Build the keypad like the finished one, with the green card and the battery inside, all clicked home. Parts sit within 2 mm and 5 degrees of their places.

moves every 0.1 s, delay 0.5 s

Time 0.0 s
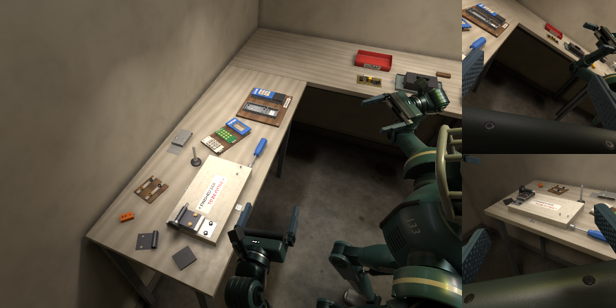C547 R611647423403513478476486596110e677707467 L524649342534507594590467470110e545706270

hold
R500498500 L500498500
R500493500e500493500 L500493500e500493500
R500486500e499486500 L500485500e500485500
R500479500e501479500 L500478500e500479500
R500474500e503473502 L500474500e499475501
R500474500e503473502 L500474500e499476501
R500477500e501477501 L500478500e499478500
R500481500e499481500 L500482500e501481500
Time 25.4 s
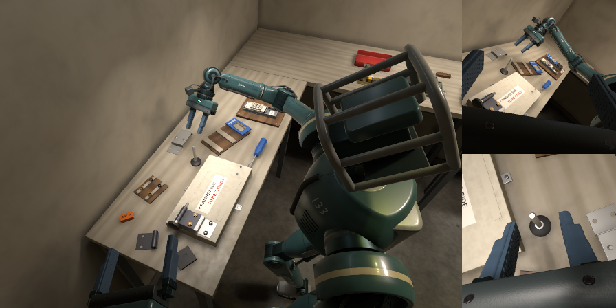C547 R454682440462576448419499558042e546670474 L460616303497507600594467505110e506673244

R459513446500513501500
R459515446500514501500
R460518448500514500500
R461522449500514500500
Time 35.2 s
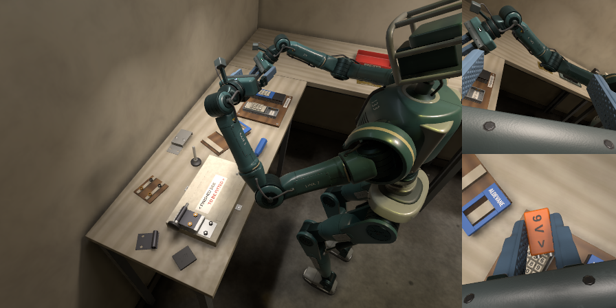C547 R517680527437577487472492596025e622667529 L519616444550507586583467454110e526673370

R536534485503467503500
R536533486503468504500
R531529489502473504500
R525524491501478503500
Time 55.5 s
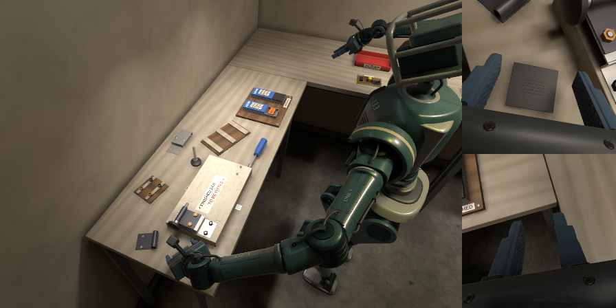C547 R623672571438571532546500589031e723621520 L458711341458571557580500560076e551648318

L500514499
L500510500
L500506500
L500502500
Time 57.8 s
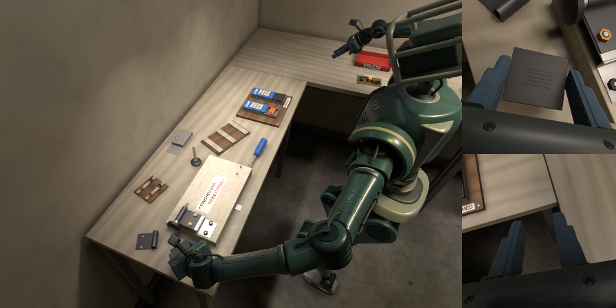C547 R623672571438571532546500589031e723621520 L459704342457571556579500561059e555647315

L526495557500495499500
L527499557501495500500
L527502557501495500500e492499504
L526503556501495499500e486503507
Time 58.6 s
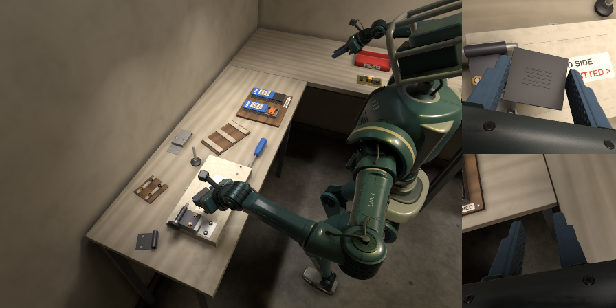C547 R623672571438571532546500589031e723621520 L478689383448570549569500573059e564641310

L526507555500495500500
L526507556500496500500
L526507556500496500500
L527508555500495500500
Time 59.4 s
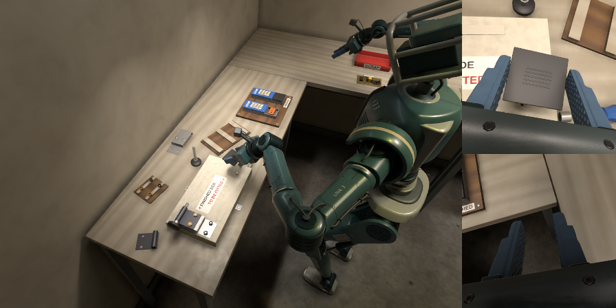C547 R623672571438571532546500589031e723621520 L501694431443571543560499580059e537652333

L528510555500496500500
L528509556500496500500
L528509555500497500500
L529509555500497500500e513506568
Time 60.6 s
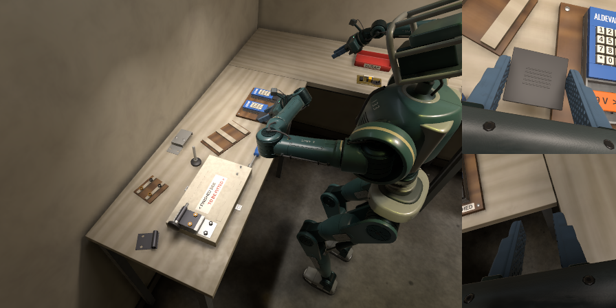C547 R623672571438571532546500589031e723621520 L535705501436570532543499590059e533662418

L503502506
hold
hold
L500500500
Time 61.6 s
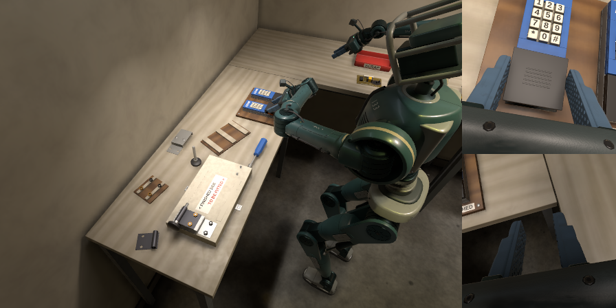C547 R623672571438571532546500589031e723621519 L544709517435570529540498592059e546662435

L500506500
L500506500
L500506499
L501506500
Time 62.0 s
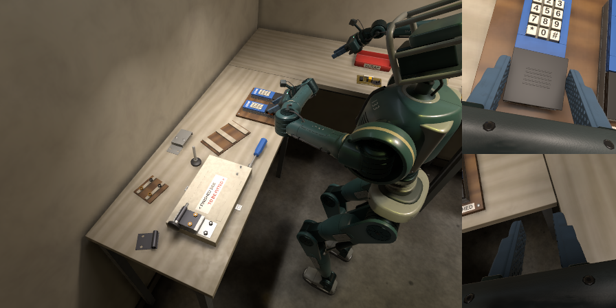C547 R623672571438571532546500589031e723621519 L545711518435571529540499592059e547662435

L500508500499500500500
L500510500
L500512500
L501514500
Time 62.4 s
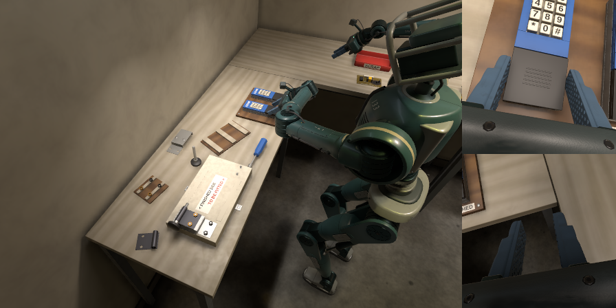C547 R623672571438571532546500589031e723621520 L545713518435570529540499592059e547663435

L501516500
L501519500
L499502501500500500500
L500501501499500498500
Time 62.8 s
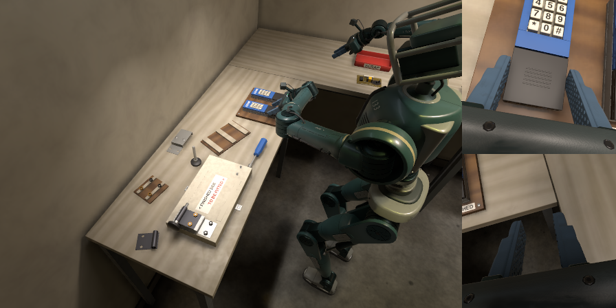C547 R623672571438571532546500589031e723621520 L545713518434569529540499592059e548664436

hold
L500501501
hold
hold
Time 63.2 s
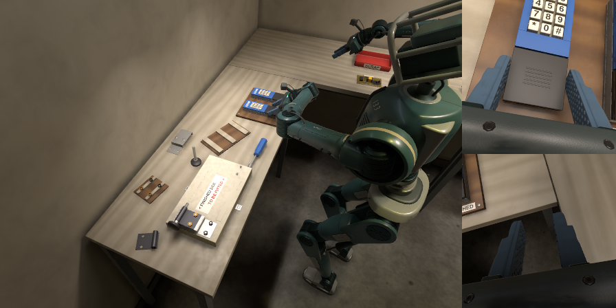C547 R623672571438571532546500589031e723621519 L545713518433568529540500592059e548664436

L501501500499500498500
L501500500
L501498500
hold
hold
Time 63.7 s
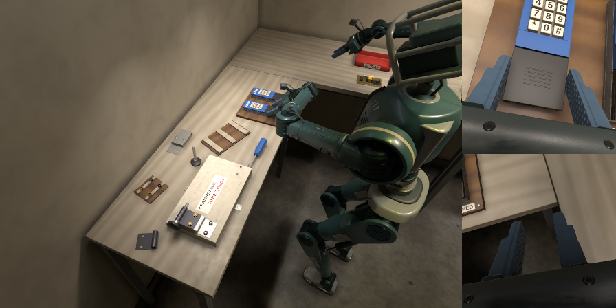C547 R623672571438571532546500589031e723621519 L545713518434569529540500592059e548664436

hold
L500500500500500500500
hold
hold
hold
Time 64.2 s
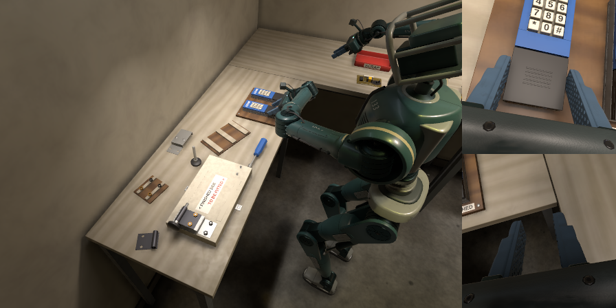C547 R623672571438571532546500589031e723621519 L545713518435570528540500592059e548664435

L500500500500500500511
hold
hold
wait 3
L501492500
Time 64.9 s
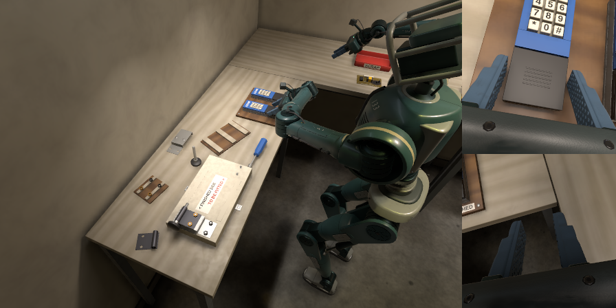C547 R623672571438571532546500589031e723621519 L545713518435570528540500592070e548664435

L501483499
L502469495
L503459489e488473494
L507452479e485464491
L510452471e484460488
L511459471e488463488
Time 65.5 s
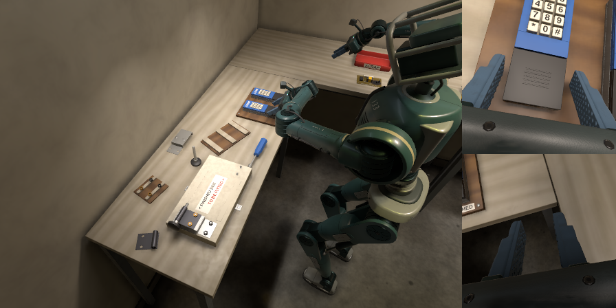C547 R623672571438571532546500589031e723621519 L545709517435570528540500592070e547662435

L509467475e491467488
L506478483e495473491
L503487489e498483495
L501493496e500490498
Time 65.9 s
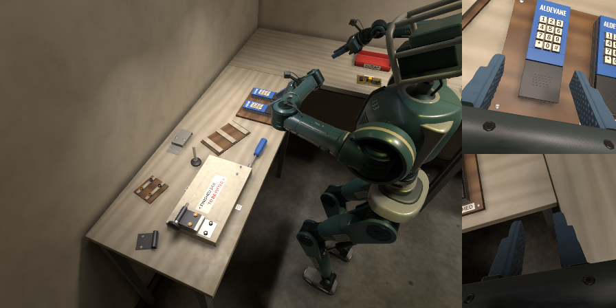C547 R623672571438571532546500589031e723621519 L548691509435570529540499592070e541649432

Le500496499
L500501500
hold
hold
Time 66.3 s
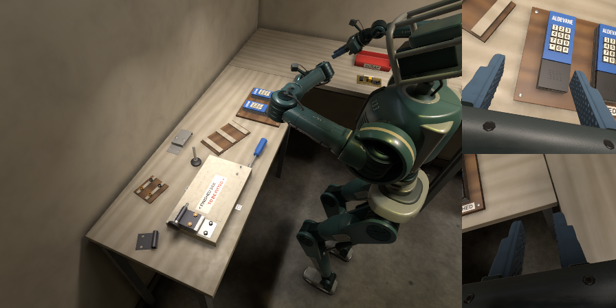C547 R623672571438571532546500589031e723621519 L550681502435570529540499592070e539637428

hold
hold
hold
hold
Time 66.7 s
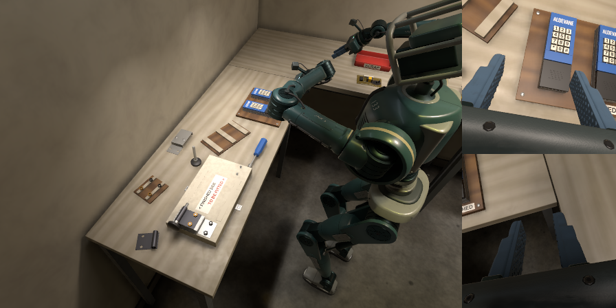C547 R623672571438571532546500589031e723622519 L551680501435570529540499592070e539636428

hold
hold
hold
hold
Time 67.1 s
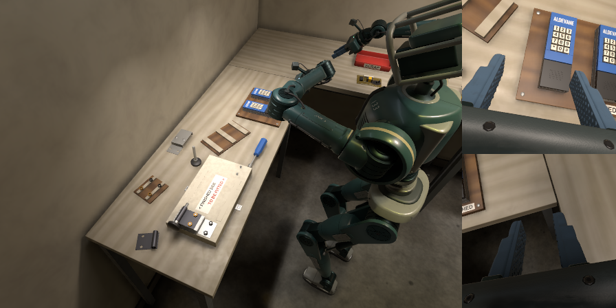C547 R623672571438571532546500589031e723622519 L551680501435570528540500592070e539636428

hold
hold
hold
hold
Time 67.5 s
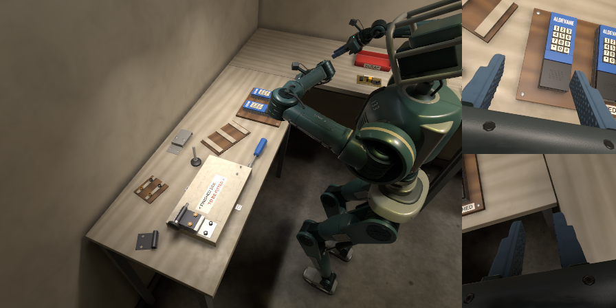C547 R623672571438571532546500589031e723622519 L551680501435570528540500592070e539637428

done
